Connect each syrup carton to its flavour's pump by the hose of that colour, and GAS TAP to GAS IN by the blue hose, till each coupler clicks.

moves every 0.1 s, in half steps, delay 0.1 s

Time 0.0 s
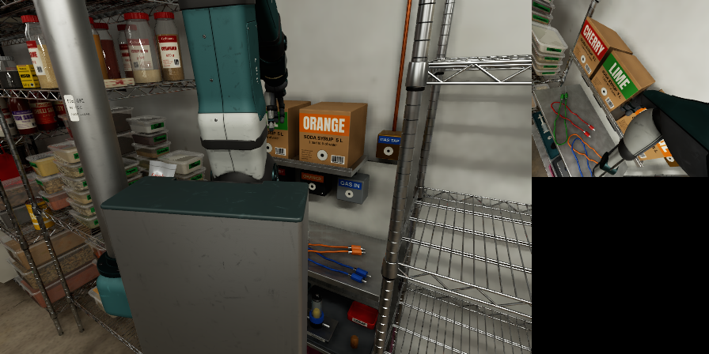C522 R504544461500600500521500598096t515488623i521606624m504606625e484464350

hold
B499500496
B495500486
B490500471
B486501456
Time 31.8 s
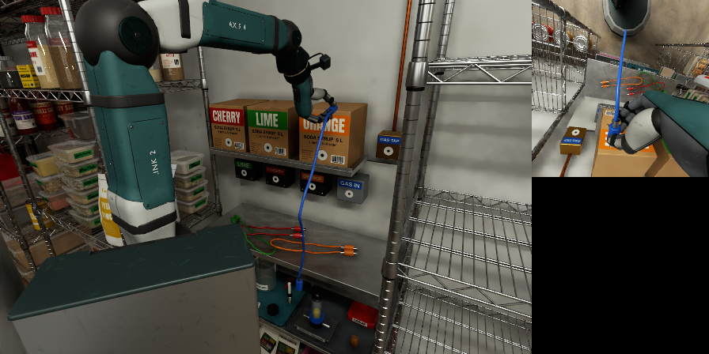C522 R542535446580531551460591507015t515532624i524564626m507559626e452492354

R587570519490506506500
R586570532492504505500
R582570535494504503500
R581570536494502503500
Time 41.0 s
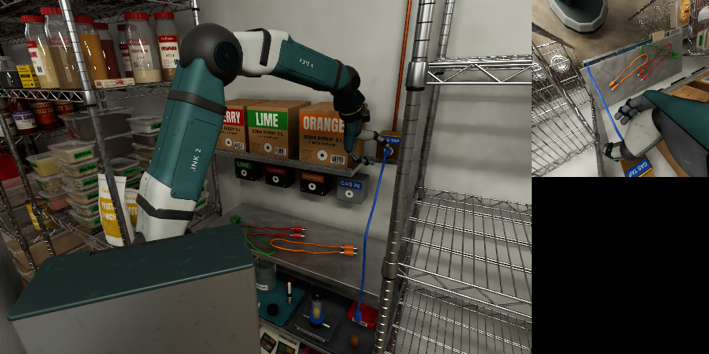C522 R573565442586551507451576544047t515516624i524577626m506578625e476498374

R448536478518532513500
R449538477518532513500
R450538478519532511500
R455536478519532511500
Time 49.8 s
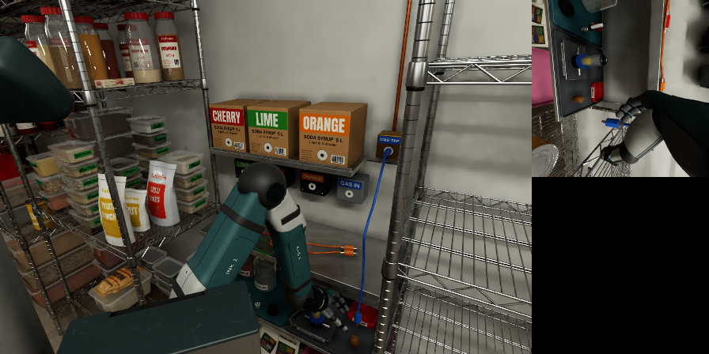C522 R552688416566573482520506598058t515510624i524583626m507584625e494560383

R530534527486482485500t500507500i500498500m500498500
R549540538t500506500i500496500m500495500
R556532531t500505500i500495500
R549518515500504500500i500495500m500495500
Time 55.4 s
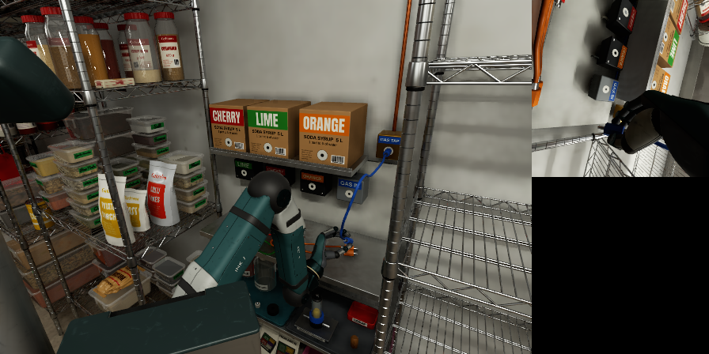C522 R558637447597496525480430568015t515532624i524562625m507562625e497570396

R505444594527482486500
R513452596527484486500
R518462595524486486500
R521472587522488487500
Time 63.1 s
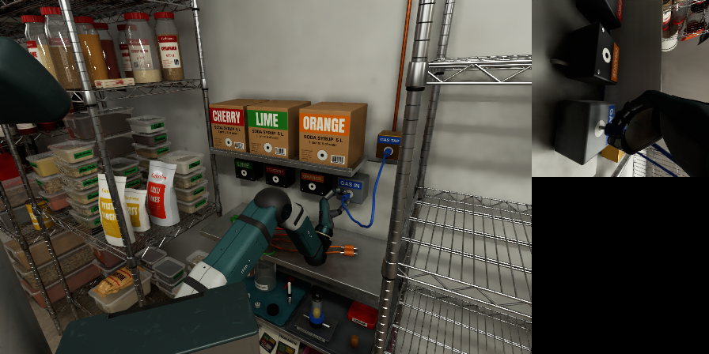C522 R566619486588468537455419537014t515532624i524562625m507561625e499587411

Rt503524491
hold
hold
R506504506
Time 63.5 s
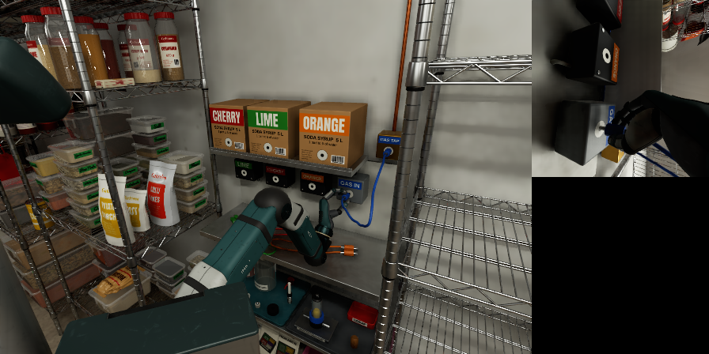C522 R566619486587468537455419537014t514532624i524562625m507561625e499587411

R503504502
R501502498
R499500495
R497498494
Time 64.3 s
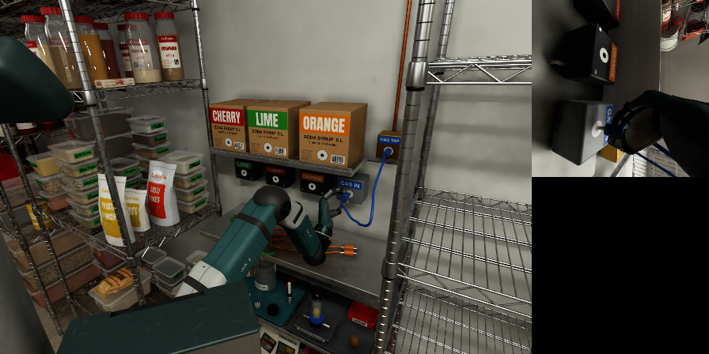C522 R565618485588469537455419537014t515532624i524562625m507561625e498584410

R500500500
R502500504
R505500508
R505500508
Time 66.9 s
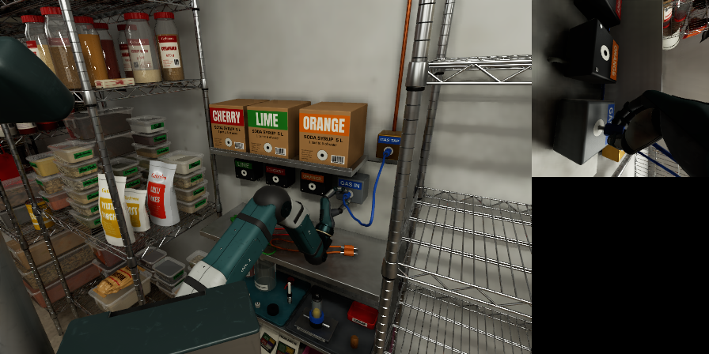C522 R567618486588470537456418538014t516532624i524561625m507561625e499585410

R500494504500500500500
hold
R500496504
hold
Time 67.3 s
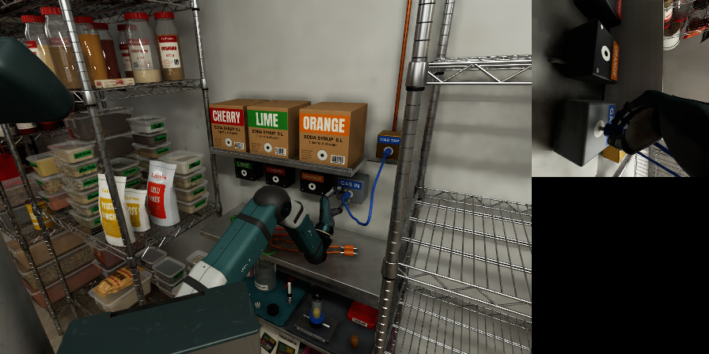C522 R567618486588470537456418538014t515531624i524561625m507561625e499585410

hold
R501498503
Rt506528489i498489496m499486493
R501500503t507532486i498486495m498484492
R502502504t507533485
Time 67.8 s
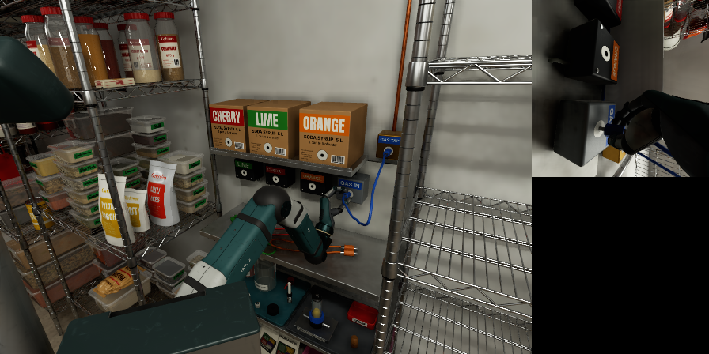C522 R567618486588470537456418538014t514531624i524561625m507561625e499585410

R502504504i497486494
R503506506
R505506508
R507504509
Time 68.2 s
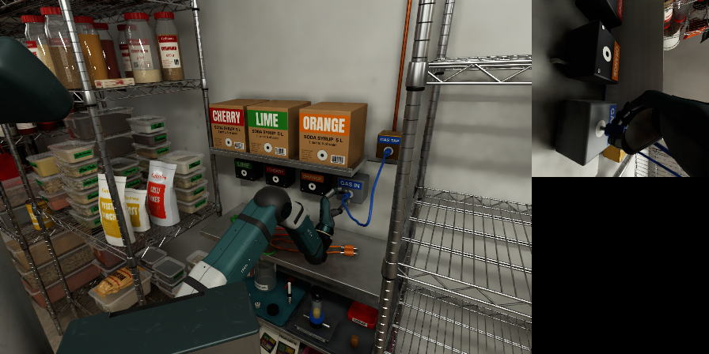C522 R567619486588470537456418538013t514533624i523562625m505560625e499586411

R507504511
R510504515
R510504518
R511506521
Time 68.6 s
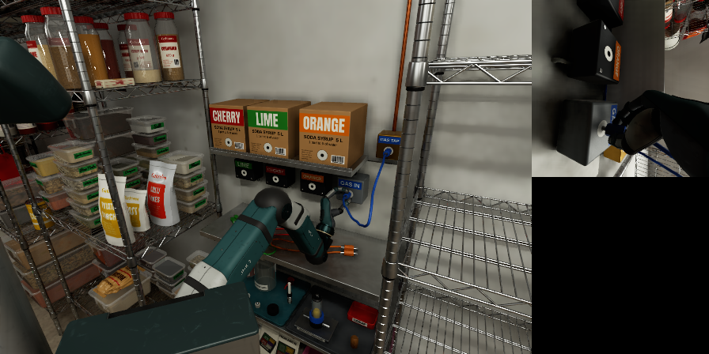C522 R568619487588470537456418537013t514532624i523562625m504560624e500587411

R509502519t505532486m501486494
R513500522498500499500
R515500523
R516498521
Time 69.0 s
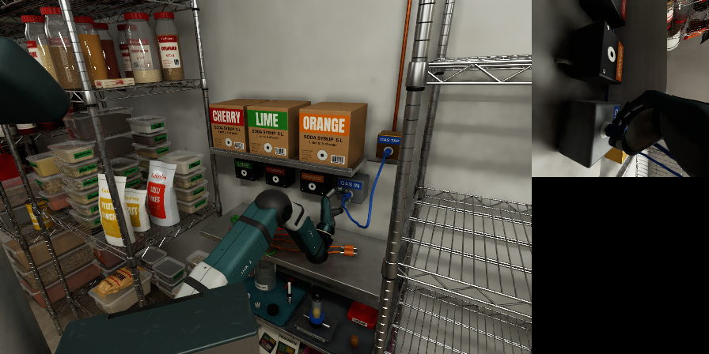C522 R568619488588469537455419537013t512531624i522560624m506559624e500588412

hold
R516500521
hold
hold
R508502507499500502500t507530488i499489497m499489495
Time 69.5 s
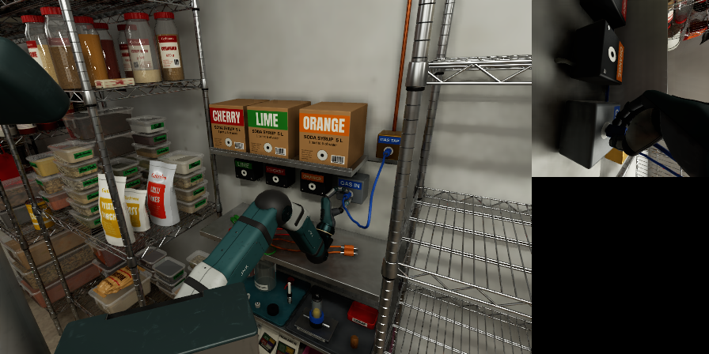C522 R568619489588469537455419537013t511531624i522560624m506559624e500589412

R501502498t505522493i500492498m500492497
R499502497t501507498i500497499m500497499
Rt499499500i499500500m501500500
Rt498497499i499502499m500502499
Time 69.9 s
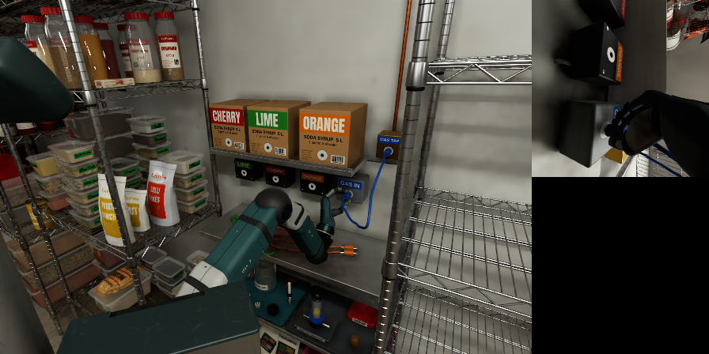C522 R568619488588469537456418537015t512531624i523561624m506560625e499587412

Rt499497499i499503499m500503499
Rt499498500i500502500
R498500496
R488500481i500498500
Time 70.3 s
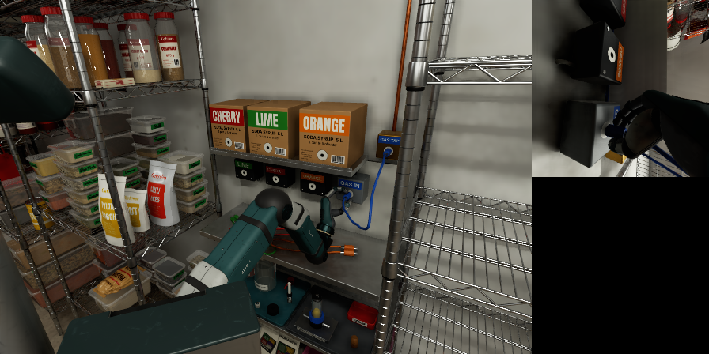C522 R568620488588470537456419538022t511526624i522564624m506563624e499587412

R478500466t504503500i501501501m500502501
R477500463t505506500i501503501m500500501
R482500471t504502500i501502501m500502501
R491502483t502505499m500499500
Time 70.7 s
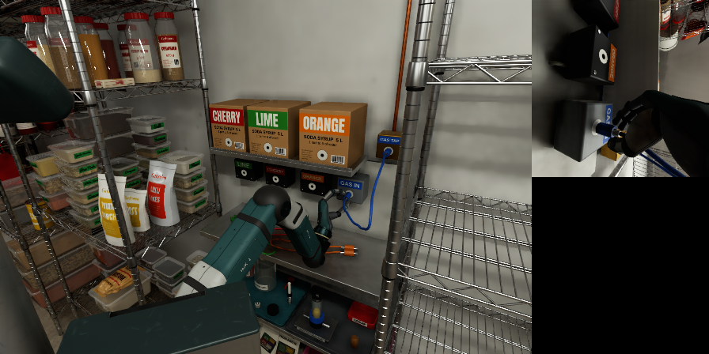C522 R564620483588470537456418538021t513528624i523564625m506564625e499584410

R497500494t500499500m500501500
R500500500500500500500
Rt500502500i500496500m500496500
R500500500t500503500
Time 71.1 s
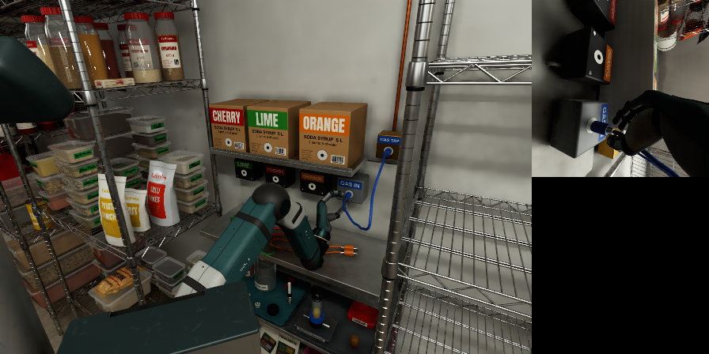C522 R563620481588470537456418538020t515530624i523565625m506564625e498583409

hold
Rt500503500i500496500m500496500
Ri500496500m500496500
Rt500503500i500496500m500496500
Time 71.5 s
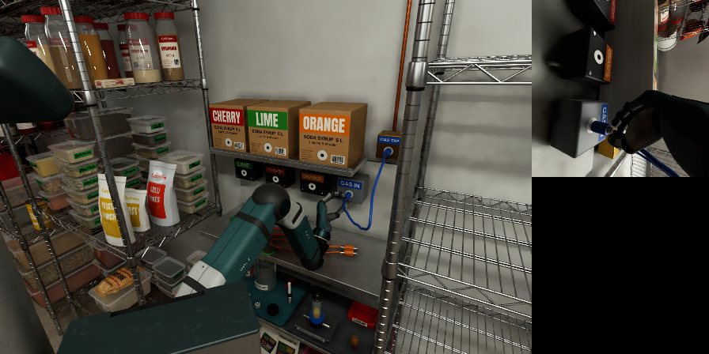C522 R563620481588470537456418538011t515534624i523560625m506559625e498583409

Rt500497500i500496500m500496500
Ri500496500m500496500
Ri500496500m500496500
Ri500495500m500495500
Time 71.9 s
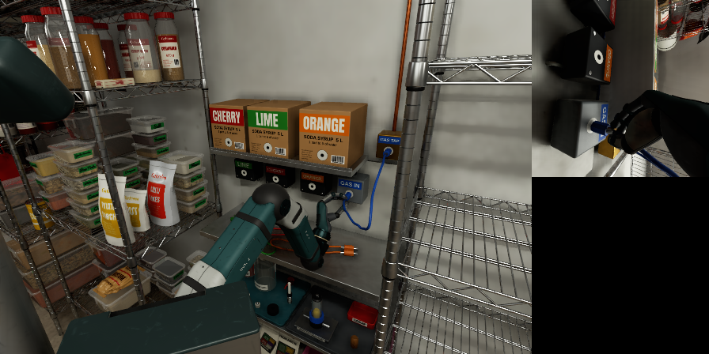C522 R563620481588470537456418538007t515532624i524555625m506553625e498583409

Ri500495500m500495500
Ri500500499m500495500
Rt500505500i499498499m500499499
Rt501508499i499497499m500498498
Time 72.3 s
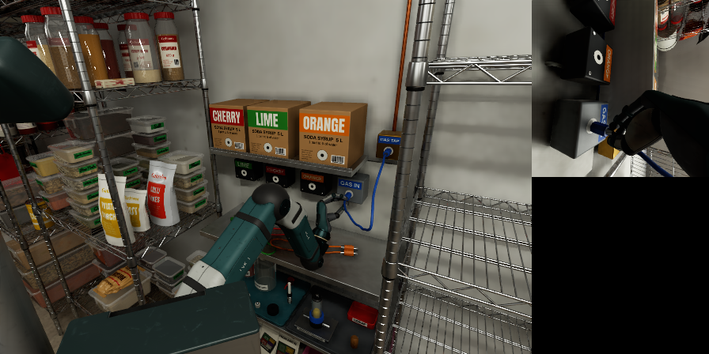C522 R563620481588470537456418538005t515531624i524552625m506549626e498583409

R502500501
R504500505i500496499m500496498
R508500510t501506499
R511500513i499496499
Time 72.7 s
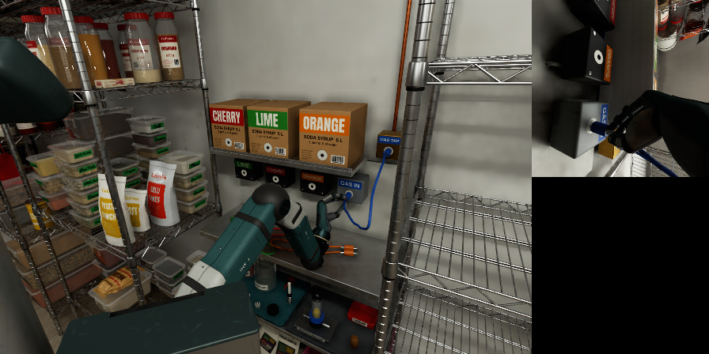C522 R563620481588470537456418537002t515534624i524551625m507551626e498583409

R514502515
R518502517t501507498
R519502518m499495498
R521504519i500497499
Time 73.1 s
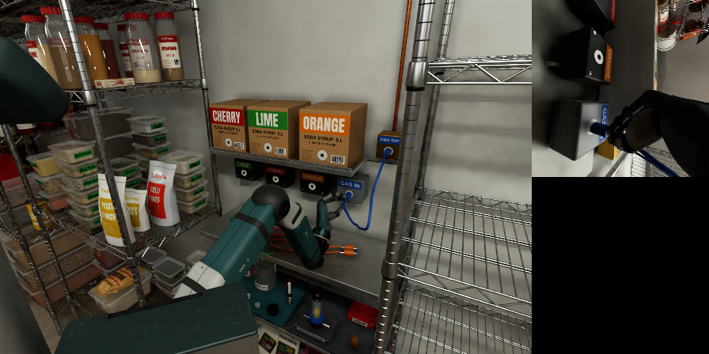C522 R563619482588469537456418537002t514533624i523550625m507550626e498584410

R524504521
R522504518
R524504519
hold
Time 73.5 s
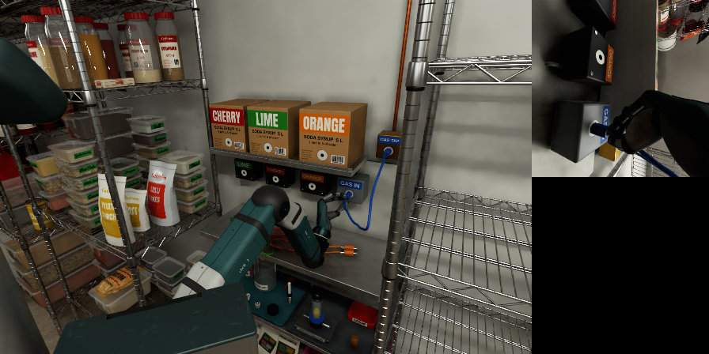C522 R564619483588469537456418537002t514532624i523549625m506549626e499585410

R524504519
hold
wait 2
R510502506t502507499i500500499m500499499
R499500495500500500500t501501500i501508501m500508500
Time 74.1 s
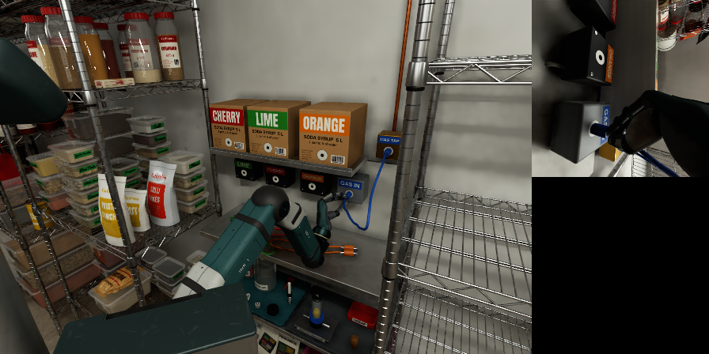C522 R563619483588469537456418537002t514532624i523549625m506549626e498584410

R495498492t501493500i501515501m500517500
Rt501490501i500515501m500518500
R498498499t500490500i500514500m500514500
R496502500499500502500t500495500
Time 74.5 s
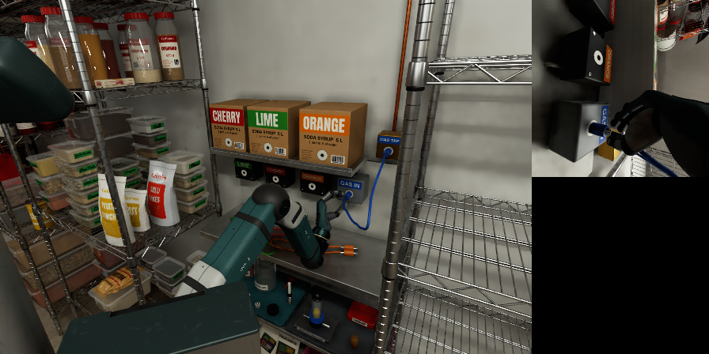C522 R563619482588469537456418537019t515528624i524562626m507564626e498583410

R469512498495496504500m500502500
R443520494489492510500
R447518487483490518500
R467510481479492524500t500497500i500503500m500503500
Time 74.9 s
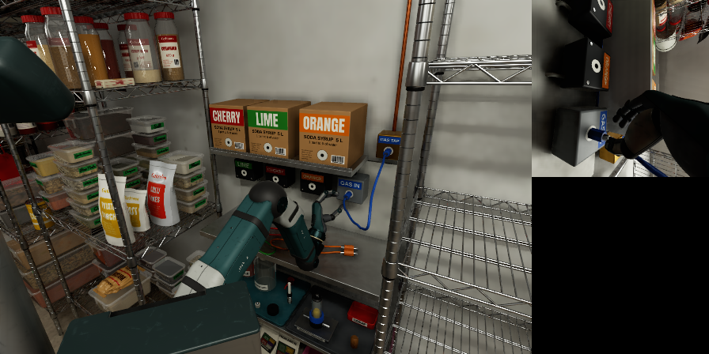C522 R557621482587474541457418539032t515523624i524570626m507570625e496581410

R483508474475494530500
R487512471475496530500
R487516471475496530500t500499500
R485518470477498531500
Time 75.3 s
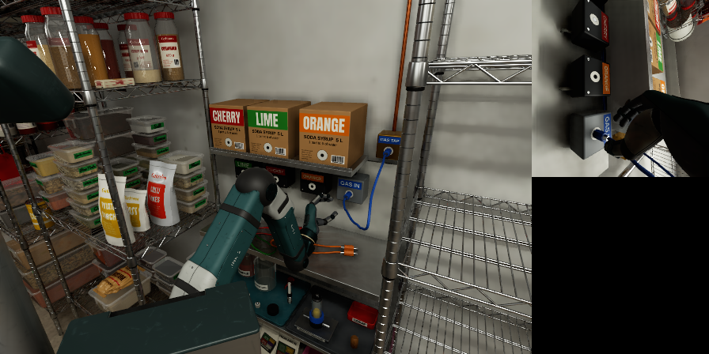C522 R551625476588501547473419552037t515521624i524573626m507573626e488566400

R485522470476498532500
R486524469476498532500
R486526469478500533500
R484528468478500533500
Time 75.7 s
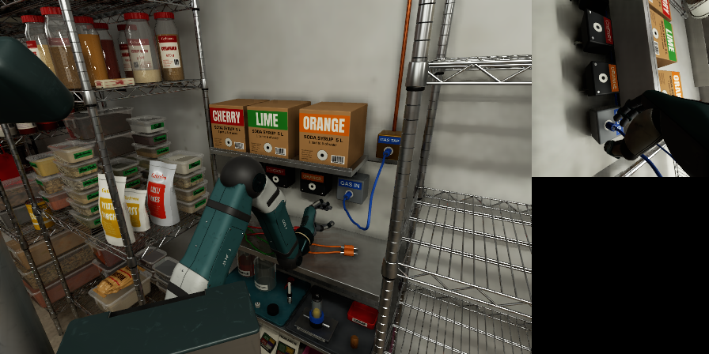C522 R548631470584528546490424565037t515520624i524573626m507573626e482557391

R484530468478500533500
R486532469478502533500
R490532466480504534500
R491532464482506534500
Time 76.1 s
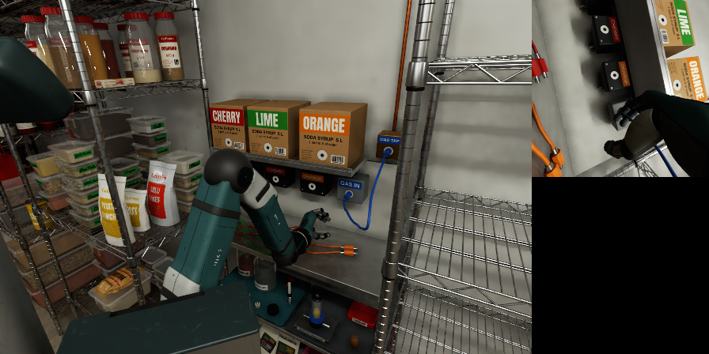C522 R545639463575553539507435575037t515520624i524573626m507573626e476551383

R492532463484506535500
R494530464484508535500
R495530465484510535500
R499530467482510534500
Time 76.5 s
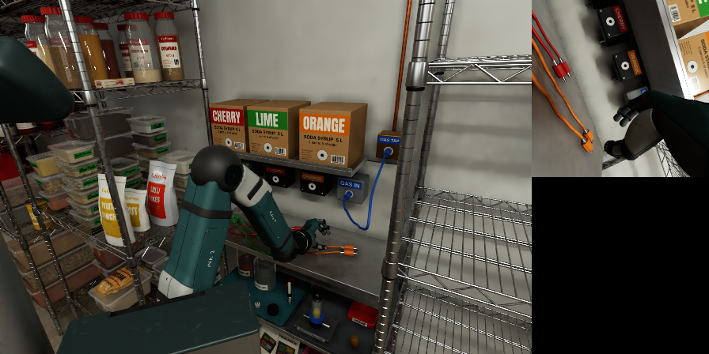C522 R543646456561574529525447581037t515520624i524573626m507573626e472548377

R520526486478508526500
R546520509475504515500
R574516532471498506500
R589514546470492499500
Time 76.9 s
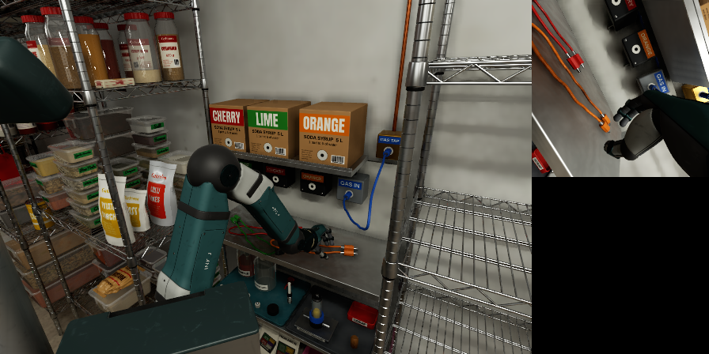C522 R548652454549586514536466587037t515520624i524573626m507573626e476550379

R595510552470490496500
R592510552473488495500
R574518548479490497500
R550524541488494497500
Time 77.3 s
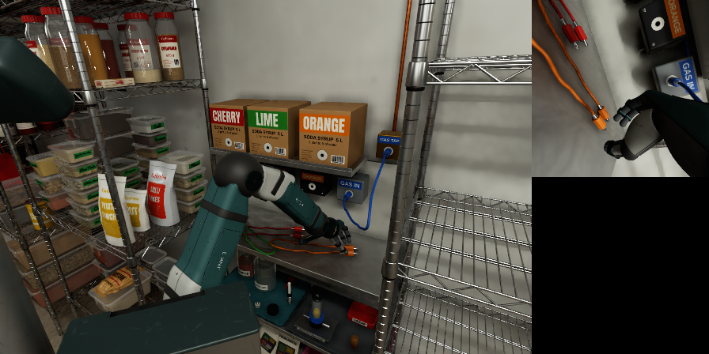C522 R565654462550587500530482594037t515520624i524573626m507573626e484556386

R525518524
R508506510
R501500503501500498500
hold
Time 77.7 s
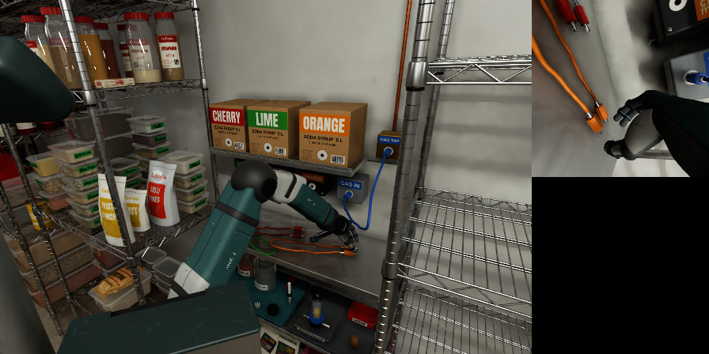C522 R572657467550586497527488595037t515520624i524573626m507573626e490561391

R497502501501498498500t500505500i500495500m500494500
R486508504500494493500
R475518506499490490500t500505500
R474528508499490490500t500504499i499497499m500498499
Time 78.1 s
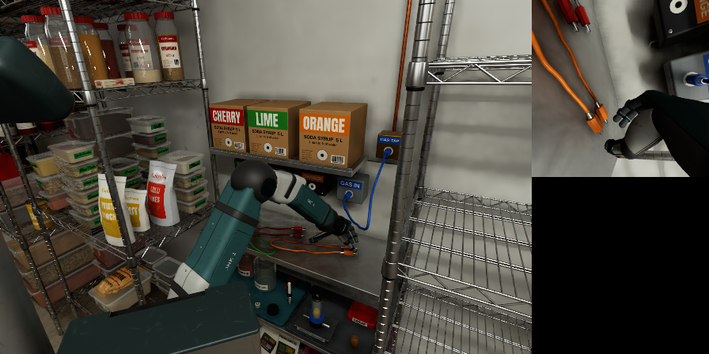C522 R571658468552585498525487596030t515524624i524569626m507569626e489561391

R480532507501492491500t500501500i500499500
R489522503
Rm500501500
R497500501
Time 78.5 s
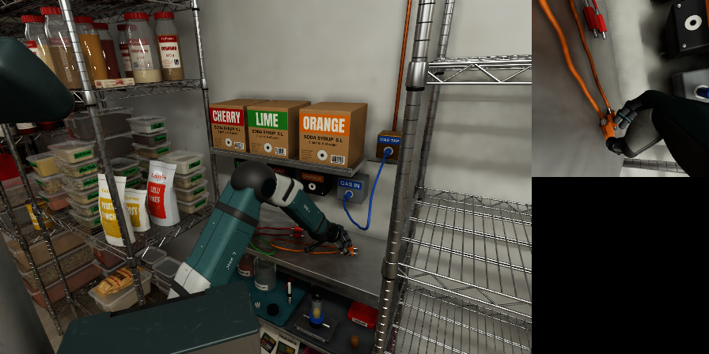C522 R567663469557582501519486597026t515526624i524567626m507567625e489562393

hold
hold
hold
R500502500
R500506500
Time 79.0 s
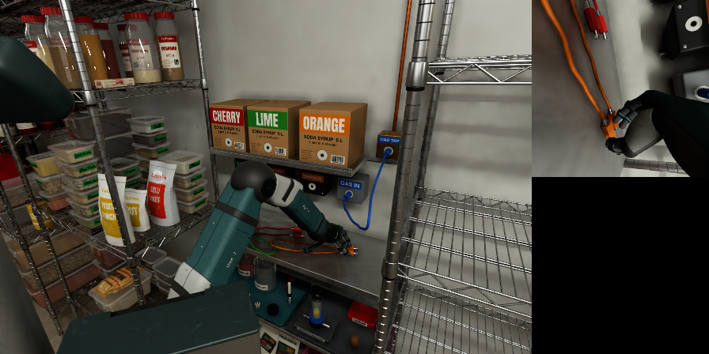C522 R566664469557582501519485597026t515526624i524567626m507568625e489562393

R500508500
R500508500
R500510500
R502510501
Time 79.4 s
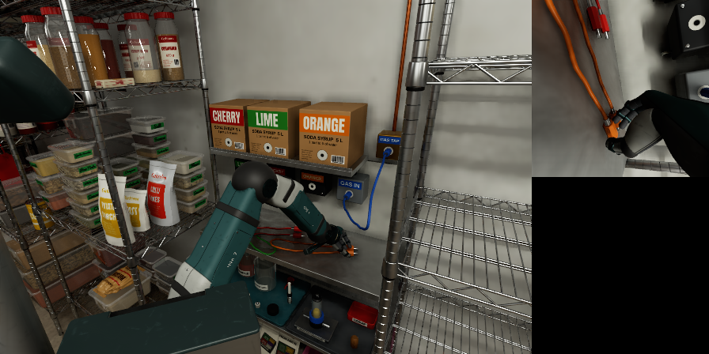C522 R567665469557582501519485597027t515526624i524567626m507568625e490563394

R501510503
R501510503
R499508502
hold
